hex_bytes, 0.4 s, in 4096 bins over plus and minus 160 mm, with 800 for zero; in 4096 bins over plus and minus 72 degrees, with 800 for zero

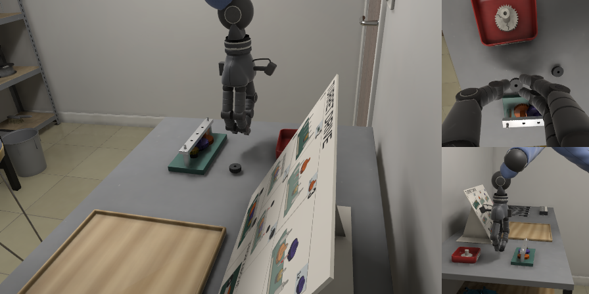R 23 392 830, 1 100 -1, -43 0 -90, 16, tips 0 -21 176, 15 17 178, -15 18 178. Base. Camera 1282, -4 48 88, 100 8 0

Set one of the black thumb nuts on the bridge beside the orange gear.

5F77FD64C8047FE3C6FE0800800800800800800800800800800800800
